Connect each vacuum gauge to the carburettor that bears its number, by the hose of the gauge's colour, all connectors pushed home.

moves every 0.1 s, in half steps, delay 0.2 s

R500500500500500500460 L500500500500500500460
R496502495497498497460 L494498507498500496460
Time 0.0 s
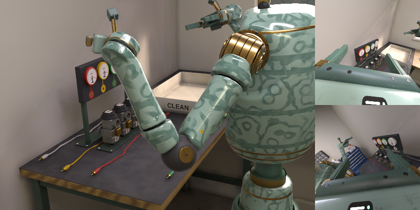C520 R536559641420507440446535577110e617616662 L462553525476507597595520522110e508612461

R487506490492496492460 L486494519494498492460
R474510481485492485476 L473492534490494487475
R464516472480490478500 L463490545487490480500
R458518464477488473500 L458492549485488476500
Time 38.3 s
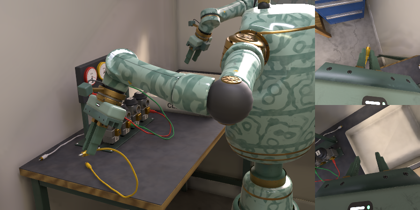C520 R533603660465588531566500575045e612546684 L454607460459587473446500584012e527564426

L509496620502522499500
L512494617500522500500
L514494618500522500500
L522496615502522499500
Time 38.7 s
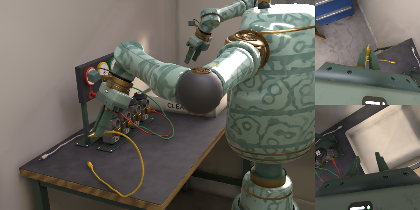C520 R533603660465588531566500575045e611546684 L455606482456587479458500591012e516561431

L529498616502522499500e424476566
L536498613500522500500
L542498611500524500500
L548500610502524499500
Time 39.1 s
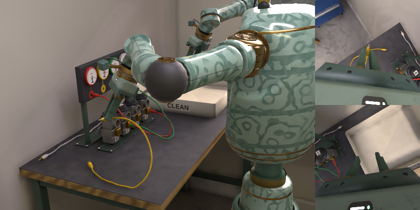C520 R533603660465588531566500575045e611546684 L460605509453587487474500597012e496555447

L552500608502522499500
L553498606500522500500
L553498606500522500500
L553500606500522500500e464476616
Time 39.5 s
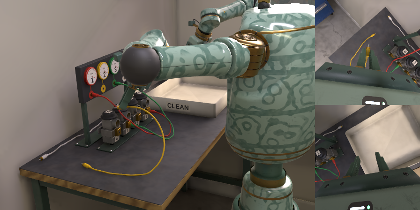C520 R533603660465588531566500575045e611546684 L471605532451587495490500600012e483552467

L554500608502522499500e475468618
L553500606501522497500e485476616
L554500608501522497500e495476618
L553512601500522500500
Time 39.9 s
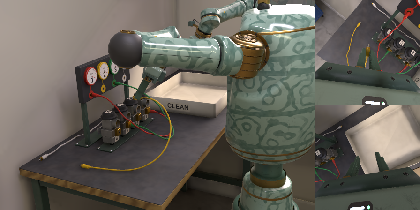C520 R533603660465588531566500575045e611545684 L482605555451587503506500600012e477547492

L552524599500524500500
L549552583502524499500e513514595
L544576566502522499500e516510582
L535594541502522499500e514518562
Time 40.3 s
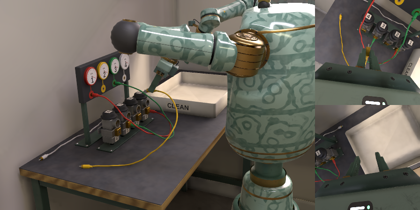C520 R533603660465588531566500575045e611545684 L493609576453588510522501598012e478547515

L526604530500522500500e507536545
L507592532500522500500e505550531
L492572541500522500500e501548517
L481550541502516499500e503538512
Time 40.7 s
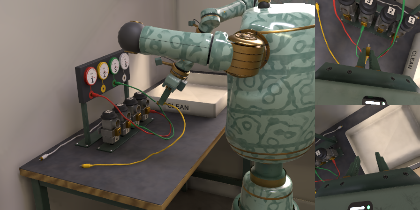C520 R533603660465588531566500575045e611545684 L500629585455587517537501593012e481553526

L479530533502508499500
L486512519
L494504507
L498500501
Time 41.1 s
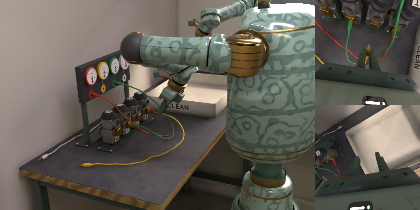C520 R533603660465588531566500575045e612545684 L497638592457588521545500589012e481558528

hold
hold
hold
hold
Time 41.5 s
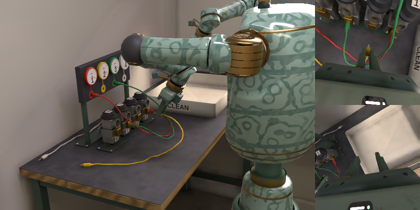C520 R533603660465588531566500575045e612545684 L496639593457588522545500589012e481559528

L485498506
L470500515
L460502519
L459506520500502500500
L464512518
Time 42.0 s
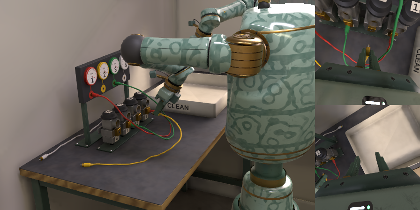C520 R533603660465588531566500575045e612545684 L493639595457588522545500589012e481560528

L471520515
L481526511
L488526507501500502500
L491516504
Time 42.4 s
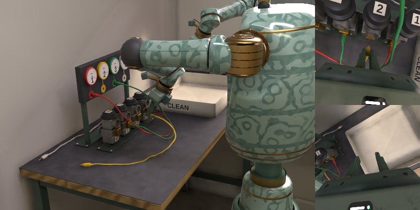C520 R533603660465588531566500575045e612545684 L486642598457588522546500589012e481562527

L493508503
L491502504
L491500504
L491498504
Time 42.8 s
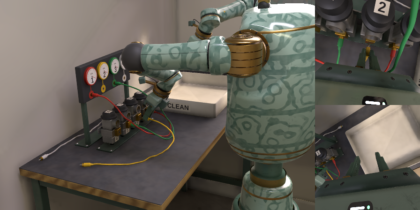C520 R533603660465588531566500575045e612545684 L483646600457587522546500589012e481566528

L491498504
L491498504
hold
hold
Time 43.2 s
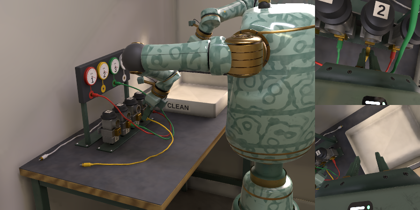C520 R533603660465588531566500575045e612545684 L482646600457588522546500589012e481566528

hold
L485498506
L478498510502500504500
L473498512502500505500
L468498512505500507500
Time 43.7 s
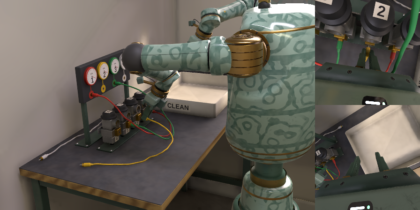C520 R533603660465588531566500575045e612545684 L482646600458588522546500589011e481566528

L468498512
hold
L470498511503498507500
hold
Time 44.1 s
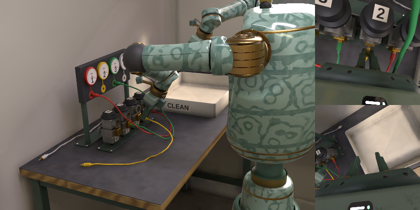C520 R534603660465588531566500575045e612545684 L481646601458588522547500588012e481566527

hold
L472498510
hold
hold
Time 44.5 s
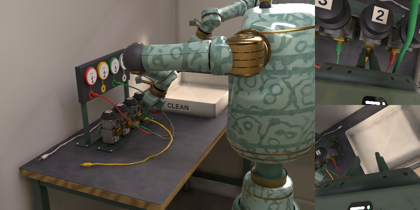C520 R534603660465588531566500575045e612545684 L481646601457588522546500589012e481566527

hold
hold
hold
L488500503502498504500
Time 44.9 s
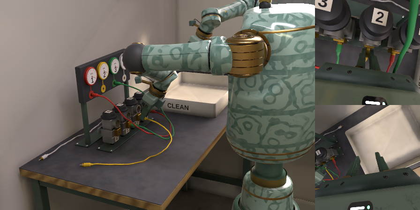C520 R533603660465588531566500575045e612545684 L480646601457588522546500589012e481566528

L499500498501498502535
L501502497
hold
L504498498
R502498499 L504494498500500500500
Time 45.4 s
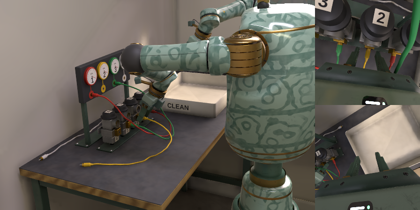C520 R532603660465588531566500575045e611545684 L480646601457587522546500589047e481566527

L507484497
L514470492
L523450483
L528434475
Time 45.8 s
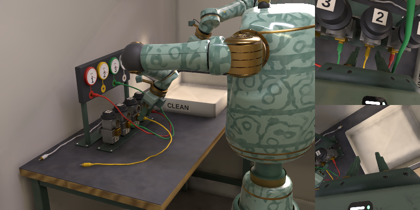C520 R533603660465588531566500575045e611545684 L481644601457587522546500589047e481565527

L529418466500496500500
L527408458500490500500e500424480
L529404450500486500500e503420477
Re500502500 L526410440500486500500e502430464
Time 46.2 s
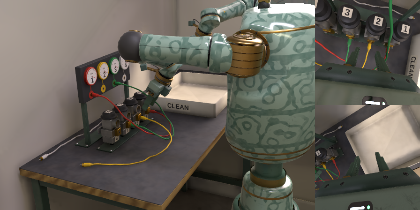C520 R533603660465588531566500575045e612545684 L487627594456587521543500590047e480552523

L514426426500486500500e498450446
L498442411498486501500e497454429
L481462401498484501500e493470409
L466480397498484501500e495488398
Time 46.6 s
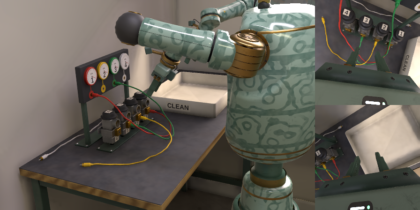C520 R533603660465588531566500575045e612546684 L490611580454587517534500594047e480539511

L455492397500486500500e502494390
L450502400500486500500e508502388
L443516405498484501500e509520396
L436530414498484501500e512530407
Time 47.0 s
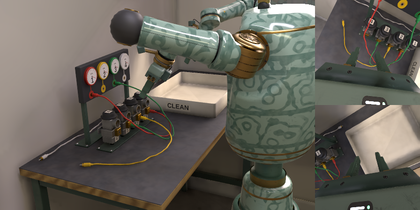C520 R533603660465588531566500575045e612546684 L481608559452587513524499597047e480538489

L432546429499486503500
L428558440501486502500
L429568452500486500500
L429574463498486501500
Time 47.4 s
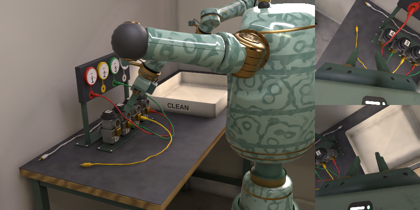C520 R533603660465588531566500575045e612545684 L467617543450586507514500599047e482546472

L430580474499486503500
L429582478501486502500
L433580481501486502500e491538515
L437576482501488502500
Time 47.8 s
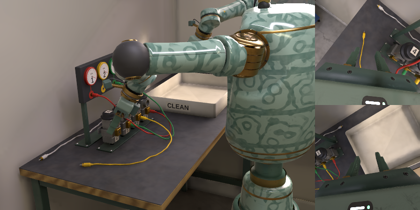C520 R533603660465588531566500575045e612545684 L453634537449586502504500600047e481556470

L449560487501492502500
L466538493501496502500
L484518498
L496506500
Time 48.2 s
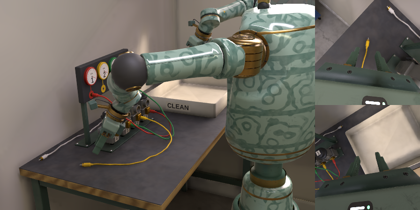C520 R533603660465588531566500575045e612546684 L442647533449586498497500600047e480562473

hold
L500500500
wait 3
L491516500
L480534500500500500482
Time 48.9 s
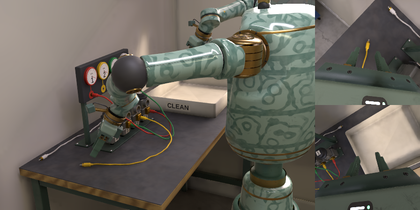C520 R533603660465588531566500575045e612546684 L441648533448586499497500600047e480563473

L474546500
L470546500
L476536500
L485524500
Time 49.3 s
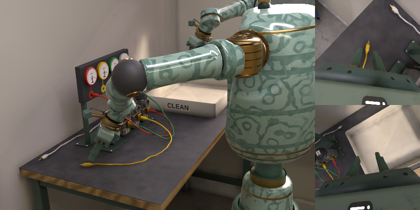C520 R533603660465588531566500575045e612546684 L437655533448586498497500600029e479568476

L493512499
L497504499
L499502498500500500472
hold
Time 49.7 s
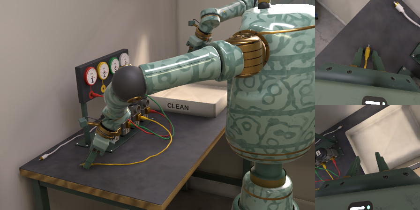C520 R533603660465588531566500575045e612546684 L434660533448586498497500600029e479570477

L499502503
hold
hold
hold
L507480501500502500500
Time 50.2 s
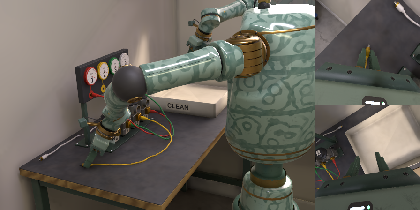C520 R533603660465588531566500575045e611546684 L434660533448586498497500600012e479570477

L517456504500504500500e502468484
L530426504500508500500e506452469
L543408508500514500500e510446463
L551400517500516500500e511444469
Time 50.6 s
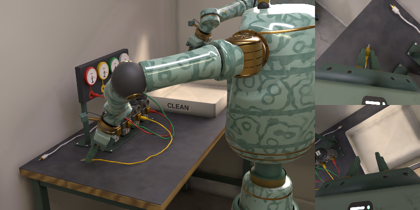C520 R533603660465588531566500575045e612546684 L437651534448585500501500600012e480565474

L557402525499516498500e509444481
L563406534499516498500
L567410538497516499500
L569416544498516501500
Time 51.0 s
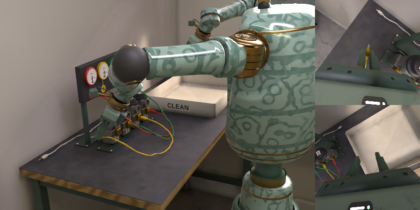C520 R533603660465588531566500575045e612546684 L447633538449586506511500599012e481556470

L567418549500516500500
L561424561500516500500
L550428574499516498500e493448558
L525446592499516498500
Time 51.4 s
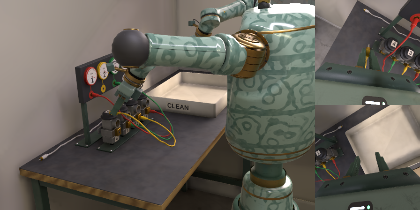C520 R533603660465588531566500575045e611546684 L460616547449585512522500597012e482547472

L503464606500518500500
L483486612500518500500
L475500607500516500500
L474514596502516499500
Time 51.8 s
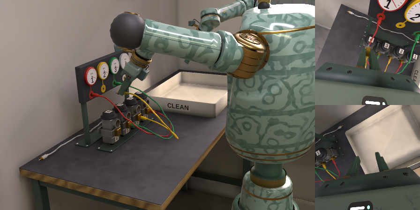C520 R533603660465588531566500575045e611546684 L463606570452586517535501594012e479539491

L481524580503516501500
L489528559501512502500
L493526540501506502500
L496518521
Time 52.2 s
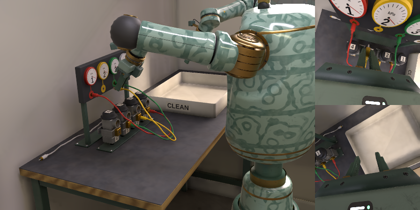C520 R533603660465588531566500575045e611546684 L459610587454586522545501590012e478543505

L497508508
hold
hold
hold
